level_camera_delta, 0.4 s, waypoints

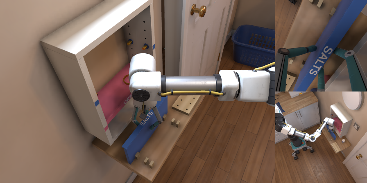R -33 685 473, -3 100 2, -82 -4 57, 8, tips 0 -19 200, 6 3 200, -4 3 201. Base. Camera 759, -7 72 69, 99 10 0

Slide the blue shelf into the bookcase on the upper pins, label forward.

R500500500500500500544t500534485i461477474m541476472 B500500500
